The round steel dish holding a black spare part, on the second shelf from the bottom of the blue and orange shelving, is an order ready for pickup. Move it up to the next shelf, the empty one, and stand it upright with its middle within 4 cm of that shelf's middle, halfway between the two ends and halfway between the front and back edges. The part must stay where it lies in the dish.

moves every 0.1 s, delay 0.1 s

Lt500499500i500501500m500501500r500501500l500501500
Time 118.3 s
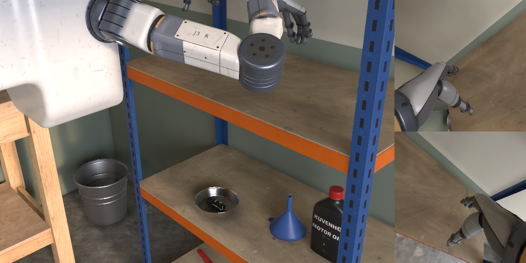C527 R544585524500600499575501566096t515488623i521606624m504606625r487607622l472604602e524570449 L499576605500600501424501435096t515512623i521394624m504394625r487393622l472396602e428568607

R498501499500500501500 L499504499500501499500t500489501i500512501m500512500r500512500l500509505
R496503497499500502500 L498510496500502498500t500488501i500514501r500512500l500508504e487503505
R491507494498499504500 L495517492501505496500t500486501i500513500m500512500r500511500e479506507
R485511490497499507500 L491522488501508493500t500487500i500512500m500512500r500512500l501511503
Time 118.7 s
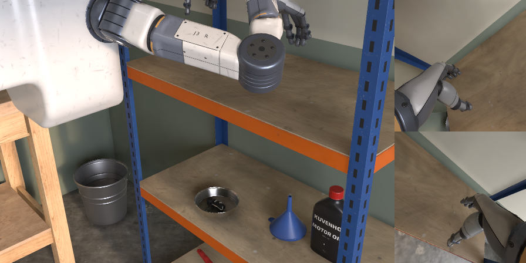C527 R542586522497600498575504566096t515488623i521606624m504606625r487607622l472604602e524570447 L498580604503600502422504438076t515499624i521409625m504406625r488406622l472406607e423569608

R480515487496498509500 L489523484501510491500t500488500i500512500m500512500r500512500l500513502
R476518484495498510500 L487520481502512490500t500488500i500512500m500512500r500512500l500512501
R474520483495498511500 L486518479502514489500t500489500i500512500m500512500r500512500e465523498
R475519483495498512500 L486516479502514488500t500490500i500512500m500512500r500512500l500508499
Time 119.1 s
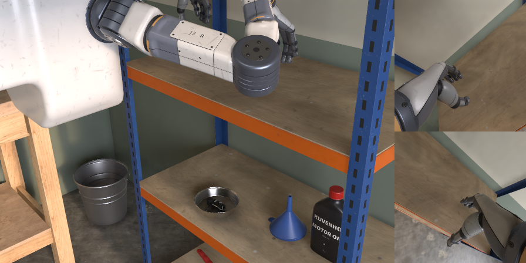C527 R533593516485598491572517567096t515488623i521606624m504606625r487607622l472604602e522569443 L495589597516599503415516451049t515486625i521423625m504420625r488420622l473421610e413576609

R475520484495498512500 L486515479501513488500t500491500i500511500m500512500r500512500l500509499
R475520484495498512500 L486514479501513489500t500490500i500505500m500505500r500505500l500510500
R475520483495498511500 L486514479502513489500t500497500i500504500m500505500r500505500l500505500
R475520483495498511500 L486514480502514488500t500496500m500504500r500504500l500503500
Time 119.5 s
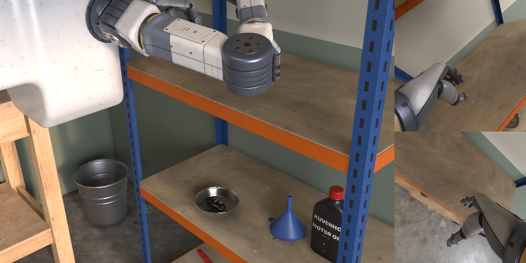C527 R521601508468593482565535567096t515488623i521606624m504606625r487607622l472604602e517566435 L489595587534594501411533470025t515474625i521434625m504432625r488432622l473431609e396583606

R475520483495498511500 L486516480501514488500t500496499i500503499m500502499
R474520483495498512500 L485518479502513488500t501486496i500507498m500504498l500501500
R475520483495498512500 L486519479502513488500t500496499i500502500m500502500
R475520483495498511500 L486521479501513488500t501492498i500504499m500503500
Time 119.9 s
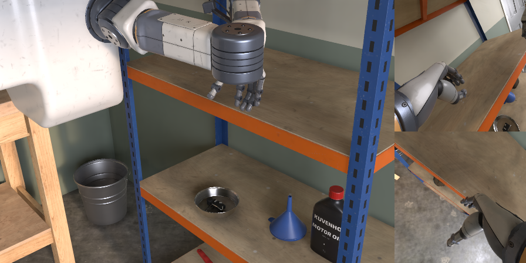C527 R508611499451583473555553565096t515488623i521606624m504606625r487607622l472604602e512557428 L483603576552585496415551492010t516464622i521440624m504437624r488436622l473433609e374582600

R476519485495498510500 L485523479501513489500t499506502i500496501m500499501
R479517486496498509500 L484524479502514489500
R484513489497499507500 L484525478502514488500
R490508493498500505500 L483527477501513488500
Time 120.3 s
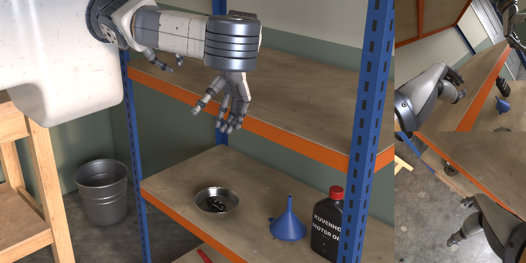C527 R500617492442575466546563562096t515488623i521606624m504606625r487607622l472604602e511554426 L478612568563577488423564509017t515469624i521437625m504437625r488436622l473433609e366582595

R495504496 L481529478501512488500
R499502499499499501500 L479530478502511489500
L480529481502508492500
R500500500 L482527486501504494500
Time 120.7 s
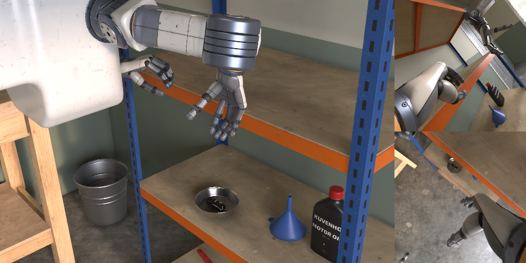C527 R498619491440572465543566562096t515488623i521606624m504606625r487607622l472604602e510553426 L471624557572566479438575523018t515470624i521437625m504437625r488436622l473433609e360589585

L486520491
L491512496500499500500
L496505499500498501500
L499502500
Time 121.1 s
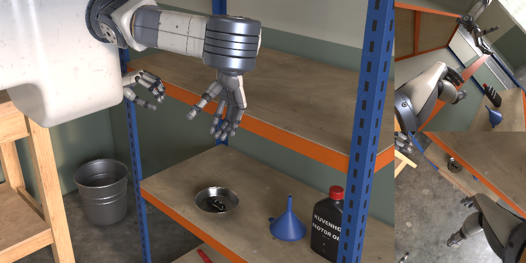C527 R498619491440572465543566562096t515488623i521606624m504606625r487607622l472604602e510554426 L466632554574563479441577525018t515470624i521437625m504437625r488436622l473433609e357592577

hold
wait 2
R500503500e500503500 L500503500e500504499
R500508500e500508500 L500508500e500509499
R500513500e500513500 L500513500e500514500
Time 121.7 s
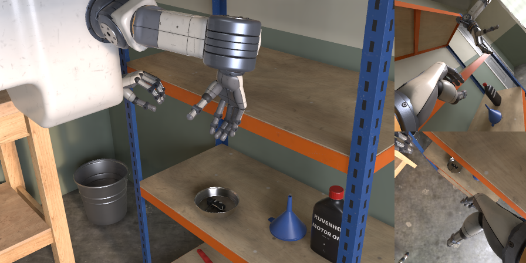C527 R498620491440572465543566561096t515488623i521606624m504606625r487607622l472604602e511555426 L465633554574564479441577524018t515470624i521437625m504437625r488436622l473433609e356594577

R500517500e500517500 L500517500e500518500
R500522500e500521500 L500522500e500521500
R500526500e500524500 L500526500e501524499
R500527500e500524500 L500527500e501524499
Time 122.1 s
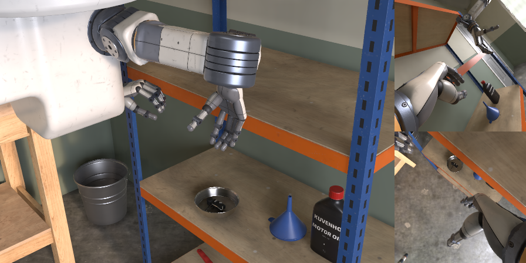C527 R498629491440572465543566562096t515488623i521606624m504606625r487607622l472604602e511564426 L465642554574564479441577524018t515470624i521437625m504437625r488436622l473433609e357604576

R500523500e500522500 L500523500e501522499
R500521500e500520500 L500521500e500520500
R500519500e500519500 L500519500e500519501
R500520500e500520500 L500520501e500520500
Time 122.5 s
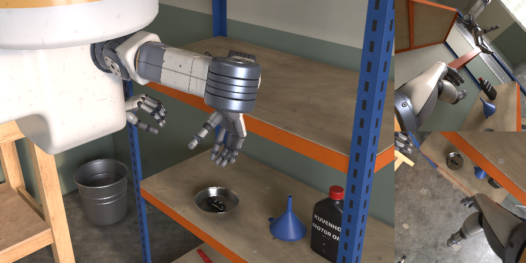C527 R498638491440572465543566562096t515488623i521606624m504606625r487607622l472604602e511572426 L465651554574563479441577524018t515470624i521437625m504437625r488436622l473433609e357611576

R500519500e500520500 L500519501e500520500
R500520500e500520500 L500520500e500520500
R500519500e500519500 L500519500e500519500
R500518500e500518500 L500518500e500518500
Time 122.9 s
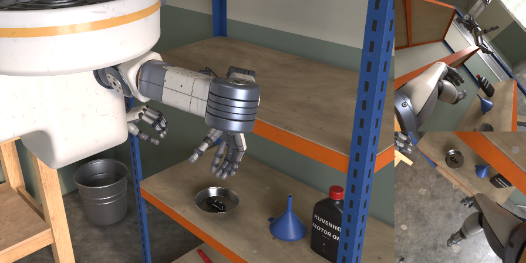C527 R498648491440572465543566561096t515488623i521606624m504606625r487607622l472604602e511583426 L465661554574564479441577524018t515470624i521437625m504437625r488436622l473433609e357622576

R500519500e500519500 L500519500e500519500
R500519500e500519500 L500519500e500519501
R500519500e500519500 L500519500e500520501
R500520500e499520500 L500520500e500520500
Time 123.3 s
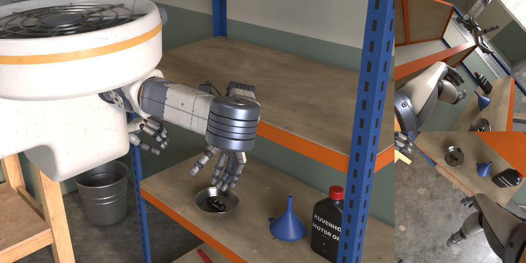C527 R498655491440572465543566562096t515488623i521606624m504606625r487607622l472604602e511589426 L465668554574564479441577524018t515470624i521437625m504437625r488436622l473433609e357628576

R500521500e500521500 L500521500e500520499
R501518500e500519500 L500518500e500519500
R500519500e500519500 L500519500e500520500
R500520500e500520500 L500520500e500520500
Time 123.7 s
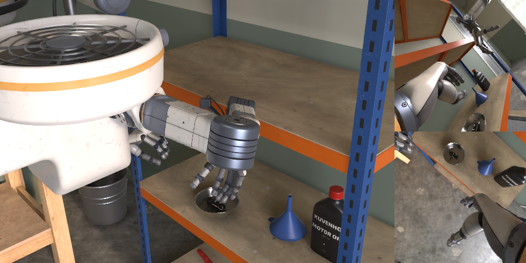C527 R498664491440572465543566562096t515488623i521606624m504606625r487607622l472604602e511600426 L466678554574563479441577524018t515470624i521437625m504437625r488436622l473433609e357639576

R500518500e499519499 L500518500e500519501
R500513500e499517499 L500513500e499517502
R499508500e499511499 L500508500e499510502
R500503500 Le500504500
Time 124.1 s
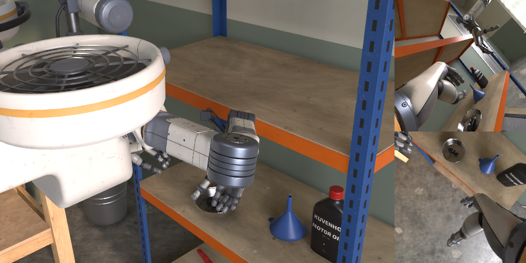C527 R498671491440572465543566562096t515488623i521606624m504606625r487607622l472604602e510606426 L466684554574564479441577524018t515470624i521437625m504437625r488436622l473433609e356645577

hold
hold
L502504502
L506509504499500501500
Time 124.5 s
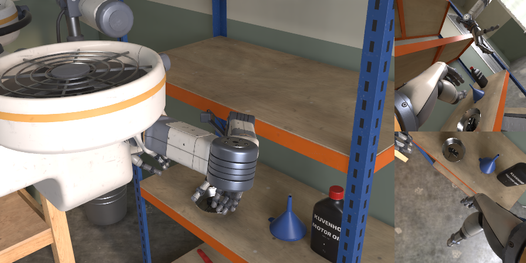C527 R498672491440572465543566561096t515488623i521606624m504606625r487607622l472604602e510607426 L466685554574564479441577524018t515470624i521437625m504437625r488436622l473433609e356646577

L511517509498499501500
L514524513497499502500
L518530516497498503500
L521533517496498503500
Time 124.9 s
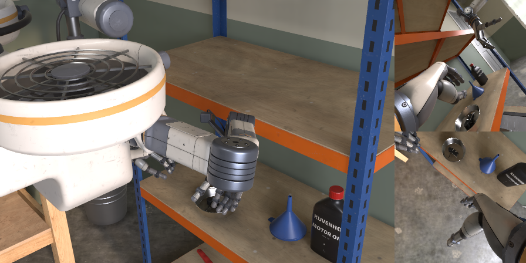C527 R498672491440572465543566561096t515488623i521606624m504606625r487607622l472604602e510607426 L470692558573564478439577521018t515470624i521437625m504437625r488436622l473433609e361651578

L521535518495497503500
L520535518496497504500
L518532515496497504500
L516527513497497503500
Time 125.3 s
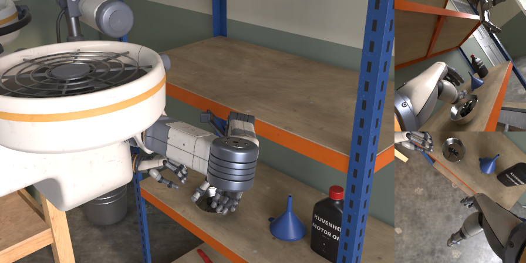C527 R498672491440572465543566562096t515488623i521606624m504606625r487607622l472604602e510607426 L478707566571566476435575514018t515470624i521437625m504437625r488436622l473433609e373660578

L511519510498498502500
L506512506499498502500
L503506503
hold
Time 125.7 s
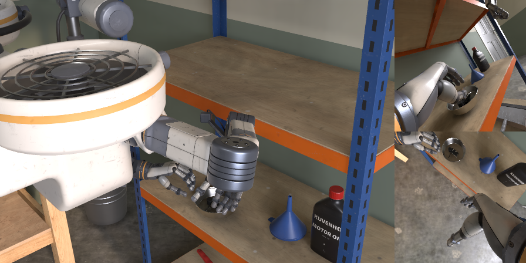C527 R498672491440572465543566561096t515488623i521606624m504606625r487607622l472604602e510607426 L483716571570567476432573508018t515470624i521437625m504437625r488436622l473433609e382664577

hold
hold
L501503501
L503507503
L505513504
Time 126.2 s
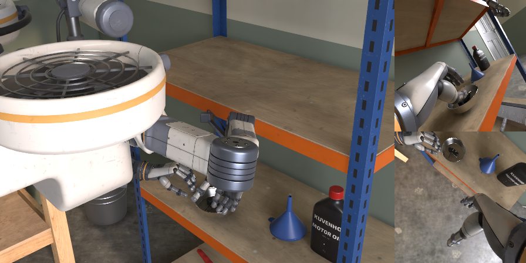C527 R498672491440572465543566561096t515488623i521606624m504606625r487607622l472604602e510607426 L484717571570568476432573508018t515470624i521437625m504437625r488436622l473433609e382664577

L507518505
L507520504
L507519503
L506518502
